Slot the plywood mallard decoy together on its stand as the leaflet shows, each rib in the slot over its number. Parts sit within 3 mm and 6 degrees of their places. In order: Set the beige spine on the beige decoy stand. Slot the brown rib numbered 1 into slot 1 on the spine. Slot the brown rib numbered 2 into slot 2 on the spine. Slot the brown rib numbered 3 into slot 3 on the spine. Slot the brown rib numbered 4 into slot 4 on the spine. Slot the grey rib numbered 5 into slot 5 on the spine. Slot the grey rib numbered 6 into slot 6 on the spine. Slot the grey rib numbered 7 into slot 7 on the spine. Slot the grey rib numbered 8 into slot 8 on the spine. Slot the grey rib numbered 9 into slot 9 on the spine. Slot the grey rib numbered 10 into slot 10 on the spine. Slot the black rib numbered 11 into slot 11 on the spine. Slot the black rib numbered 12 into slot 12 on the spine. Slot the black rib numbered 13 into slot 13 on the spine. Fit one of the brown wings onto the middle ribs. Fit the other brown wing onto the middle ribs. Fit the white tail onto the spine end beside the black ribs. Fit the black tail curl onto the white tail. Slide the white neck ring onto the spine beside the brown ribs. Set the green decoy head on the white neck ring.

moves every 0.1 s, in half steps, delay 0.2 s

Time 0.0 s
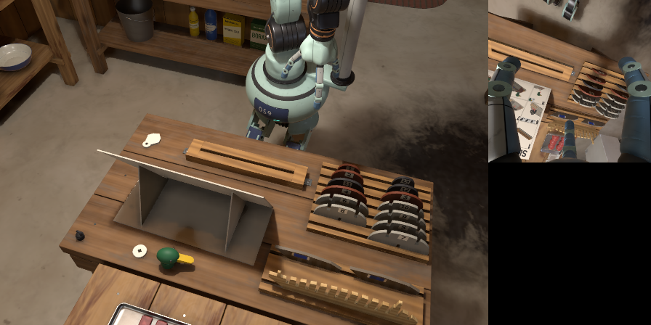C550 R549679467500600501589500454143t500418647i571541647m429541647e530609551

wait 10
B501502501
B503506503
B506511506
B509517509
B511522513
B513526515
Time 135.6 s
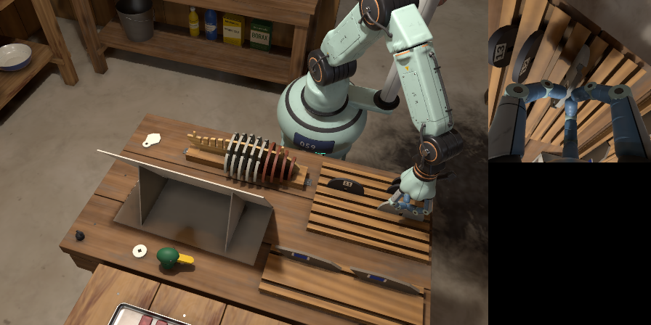C550 R617738408500600500471500404006t500487633i508507630m493506631e584622469

hold
R500498500i497493497m503492496
R500482500
R497462501
R481450507
R464444512
R434440522500494500500
R409440532502488501500t500509493i498492496m502492496
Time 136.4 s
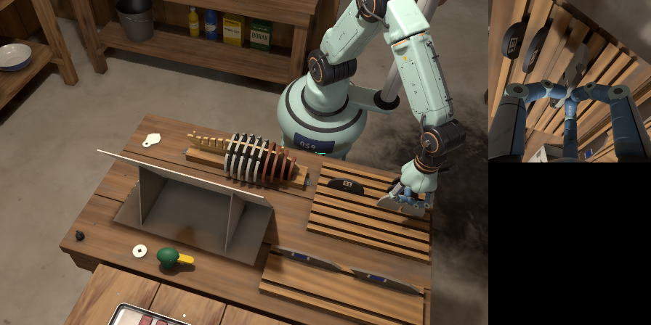C550 R614730409500600499471500404006t500486633i508506631m493506631e582620473

R396444536502478501500
R392450540500470500500
R388456542500462500500i499492497
R388460542500456500500
R389464543502454501500
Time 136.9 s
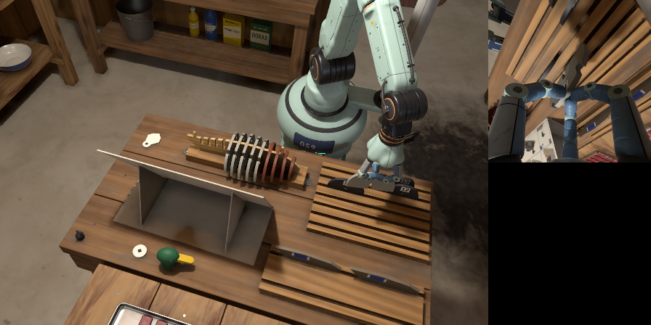C550 R588715418502600499489499401006t500486632i508506631m493506631e571612491

R386468546501452503500t500510493i500492497m501492497
R386472546499448502500
R384476547499446502500
R383478549501446503500
R386482548501446503500
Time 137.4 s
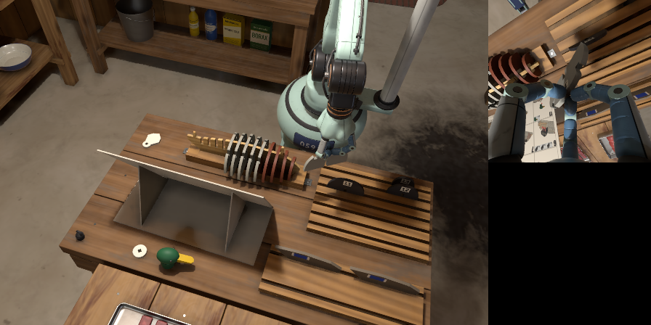C550 R558706430504600499534497406006t500486633i508506631m493506631e569609508

R384486547499446502500
R382490551499448502500
R384494552501450503500
R384500552501452503500
R384506552499456502500
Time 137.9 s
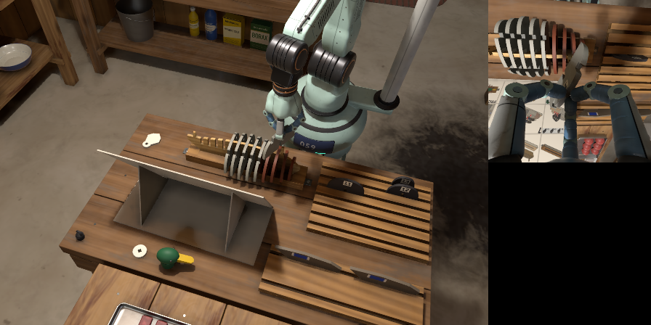C550 R527702443505600498575495434006t500486633i508506631m493506631e573608509

R387514554499460502500
R394526551501466503500
R408534544501474503500
R437540531501484503500
R466538516501492503500t500511492i500492498m500492497
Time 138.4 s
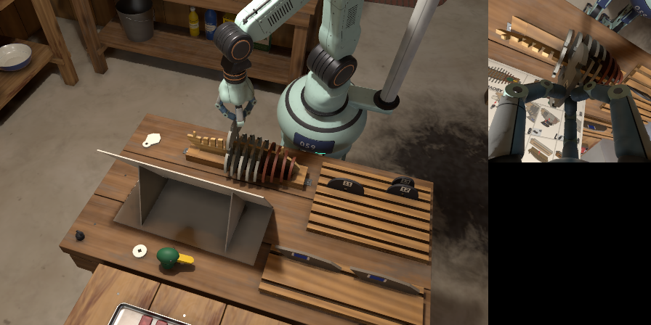C550 R497706456506600498594494465006t500486633i508506631m493506631e564610500

R487524506
hold
hold
hold
R501502498501500498500
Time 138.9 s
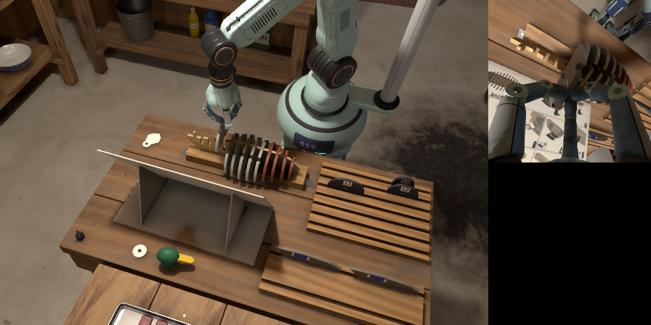C550 R491712460505600499595494470006t500486633i508506631m493506631e557612496

R500504496500500496500
R499512497500500496500
R500520500500500496500
R500528500
R500534500
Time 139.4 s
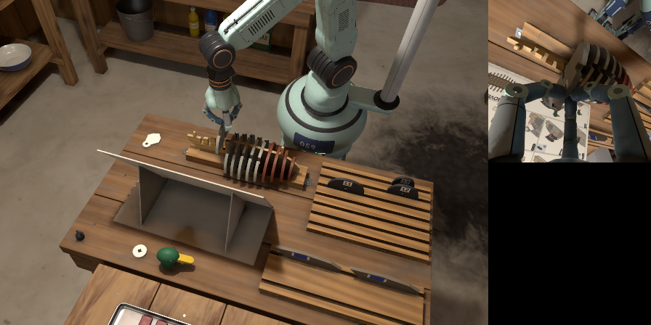C550 R491714459508600499595492471006t500486633i508506631m493506631e555612496

R500538500
R500542500
R500540500
R500536500
R500530500
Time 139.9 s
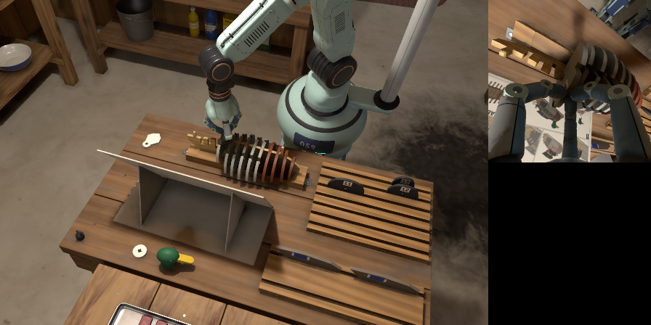C550 R491724459509600499595491471006t500486633i508506631m493506631e551614493

R500522500
hold
R502502501
hold
hold
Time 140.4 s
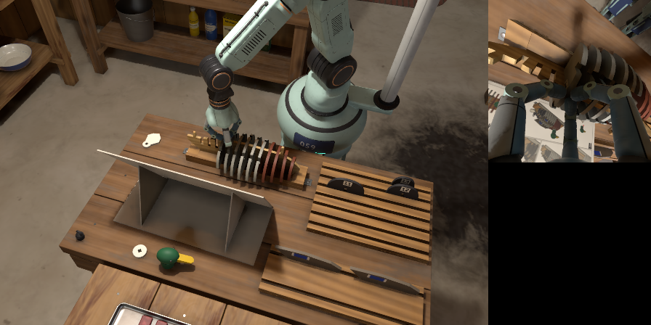C550 R491730459509600499595491470006t500486633i508506631m493506631e548615491

R501500498t500509493i500494498m500494498
Rt500503498i500498500m500498500
Rt500499500i501501500m499501500
Rt500497500i503502500m497502500
Rt500496500i504502500m496502500
Rt500497500
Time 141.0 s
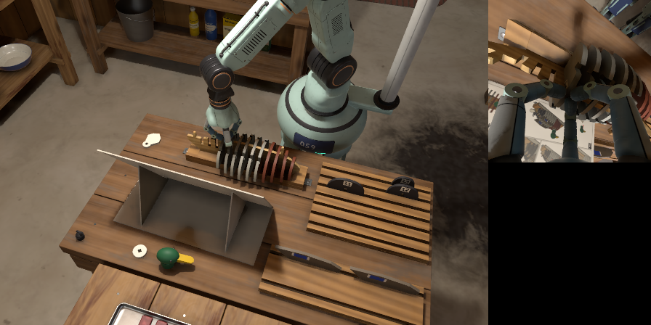C550 R491730459509600499595491470007t500485633i508506631m493506631e548615491

Rt500499500i503502501m496502501
Ri503501501m496501501
R500498500i503501501
R500482500m498500501
R503466499500502500500i502500501
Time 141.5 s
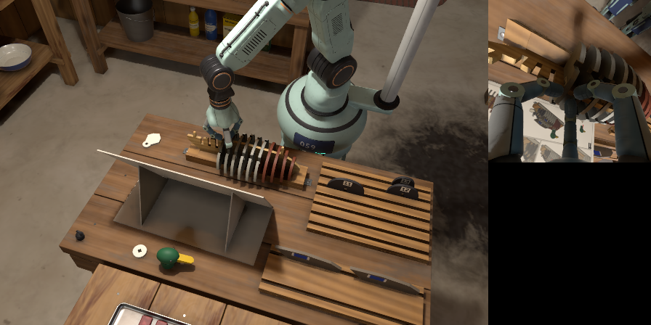C550 R491730459509600499595491470017t500482633i512509632m487509632e548615491

R520458494502510501500
R543458485502518501500m499501500
R574462474502530501500
R596468464503542499500
R610478461504550500500m499500500
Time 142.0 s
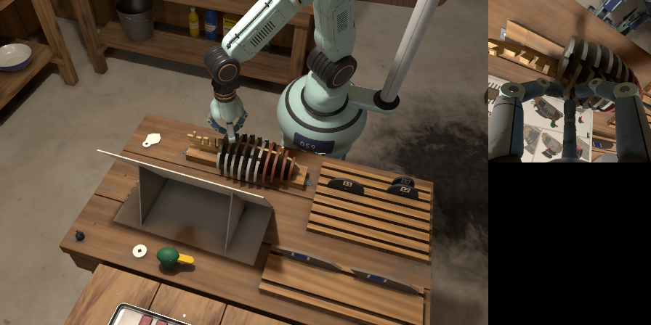C550 R495721457508600499593492464019t500482633i515509633m485509633e555613494

R613488460503556502500
R611498459502562501500
R610506461502564501500
R608512460502564501500
R608518460502564501500
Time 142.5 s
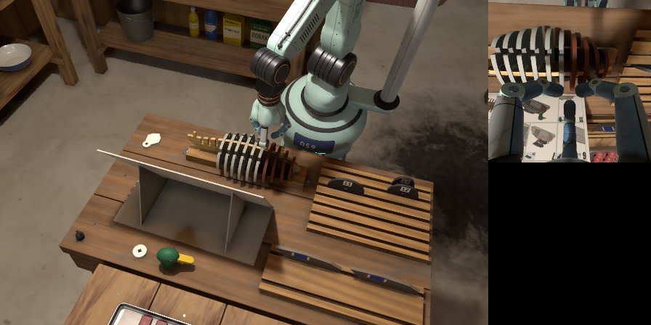C550 R524716448504600500565497424020t500482633i515509633m484509633e570609504

R610522461500564500500
R613524460500564500500
R611524459500560500500
R611526459498554499500
R604530464498546499500
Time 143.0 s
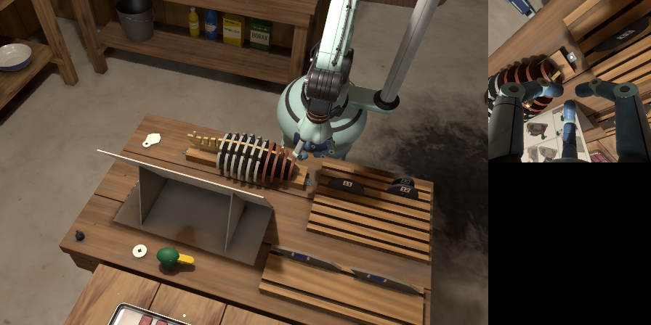C550 R553721437500600500511500401020t500482633i515509633m484509633e569609507

R589530469499536497500
R562528478499524497500
R535526487499512497500
R515516495
R506506499
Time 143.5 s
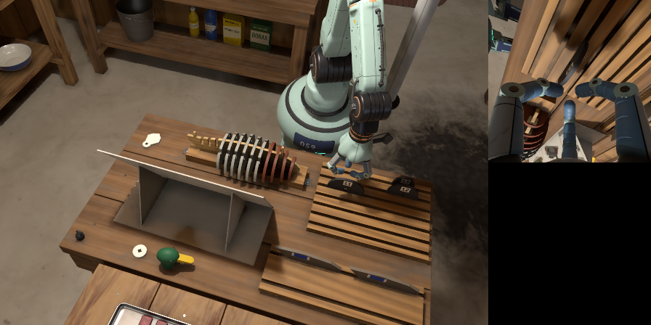C550 R578728429499600500473500404020t500482633i515509633m484509633e569611496

R502500501498500499500
R500500500
R500504500
R500522500
R500540500
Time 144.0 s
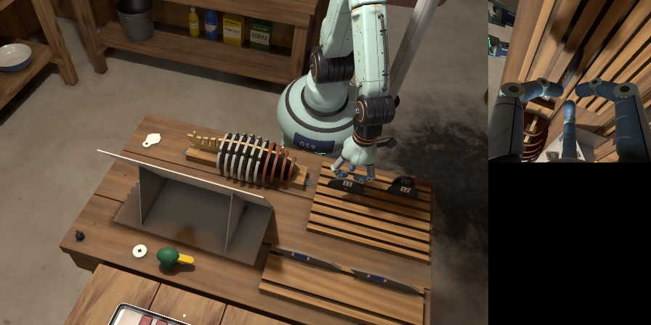C550 R580730428500600500471500404020t500482633i515509633m484509633e569611494

R501542498
R500536500t500505500i496498500m504498500
R500522500
Rt500505500i495498500m504497500
R500500500t500499500i495497500m504497500
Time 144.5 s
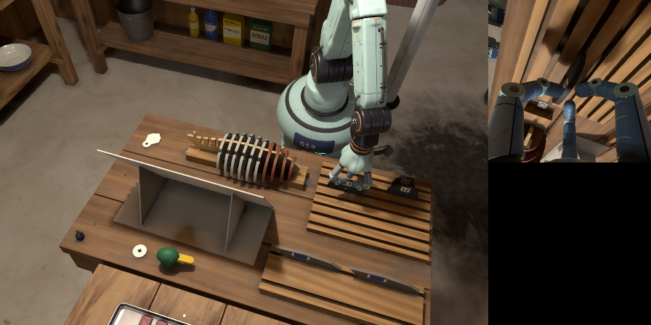C550 R580739428500600500471500404019t500483633i515508633m485509633e570613487

Rm500499500
Ri495496499m499500499
Ri495496499
hold
Rt500504498i497497497m505497498
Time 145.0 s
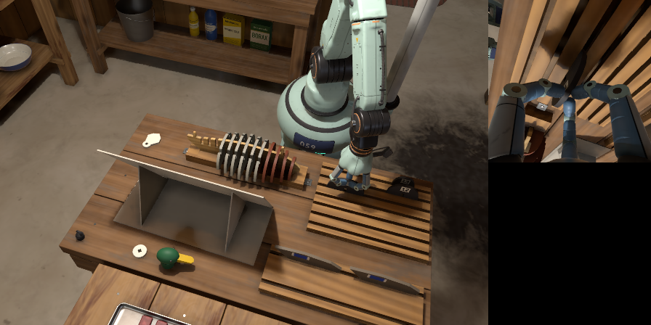C550 R580739428500600500471500404011t500484633i508506633m488507633e570613487

Rt500508495i494495493m509495495
Rt500510494i491493491m511494493
Rt500508495
R500496500t500509496i491493492
R500480500m508495494
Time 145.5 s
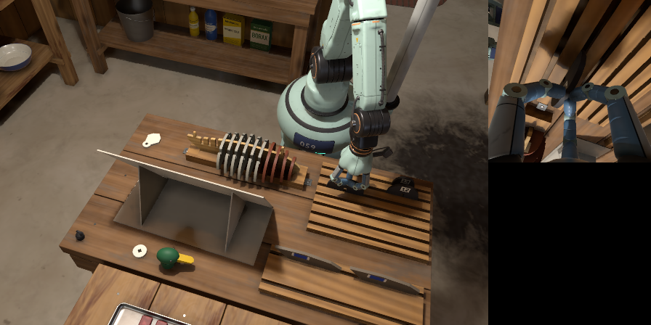C550 R580740428500600500471500404005t500485632i505505632m492505630e570613487

R497462501t500508495
R486450503
R469442504
R444432509500488500500
R422426514500474500500
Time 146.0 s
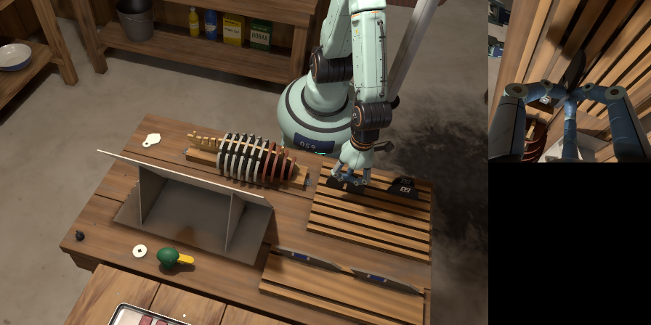C550 R579732428500600500471500404005t500486632i505506632m492506631e569612492

R408428517500462500500
R402432520502454501500
R397440524502448501500
R392448528500442500500
R389458533499440502500
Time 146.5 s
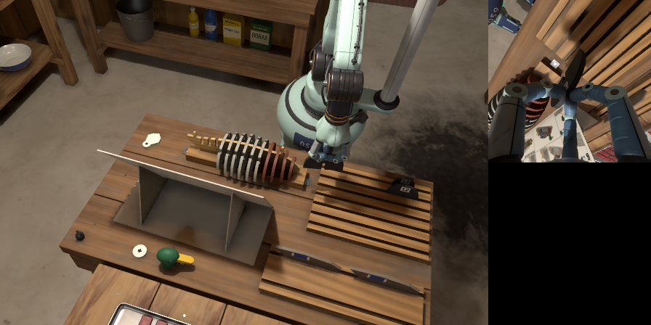C550 R558713432502600499497499400005t500486632i505506632m492506631e569609508

R388466538501438503500
R387476540501436503500
R385484543499434502500
R387496547499438502500
R386508548499440502500
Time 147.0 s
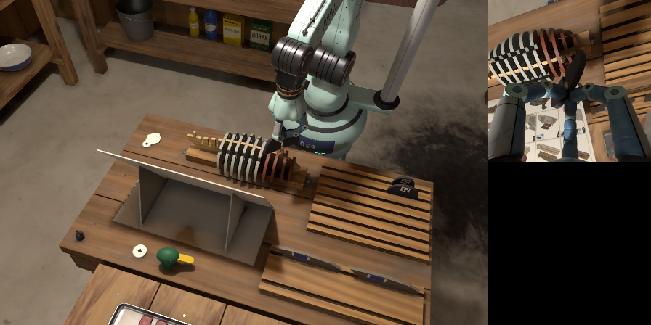C550 R528702441503600498551497414005t500486632i505506632m492506631e572608509

R390518551499444502500
R390528553501448503500
R401536551501456503500
R417540544501466503500
R443538530501478503500
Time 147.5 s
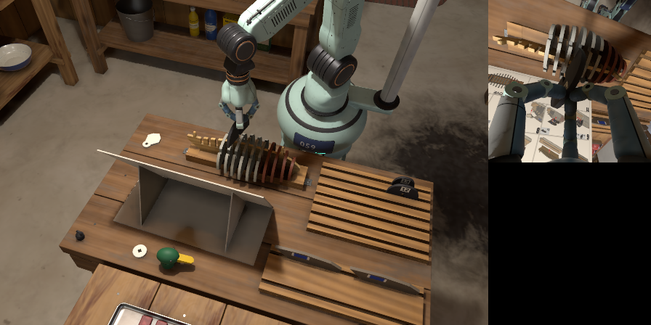C550 R499705454505600498588494453005t500486632i505506632m492506631e563610499

R469530516501488503500
R487518506502494501500
R498508503500498500500
hold
hold
